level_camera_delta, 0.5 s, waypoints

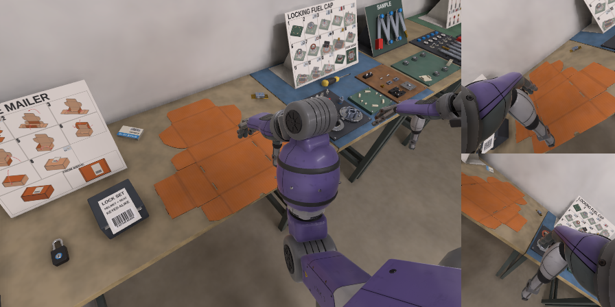R 499 513 517, 0 100 0, -57 0 82, 96, tips 15 -12 123, 21 106 124, 4 106 125, -13 107 122. L 97 482 426, -3 100 2, 54 3 -84, 96, tips 15 12 123, 21 -106 124, 4 -106 125, -13 -107 122. Base. Camera 1520, 3 77 64, 100 -3 0

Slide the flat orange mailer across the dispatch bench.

R499500500 L452535556494531517500
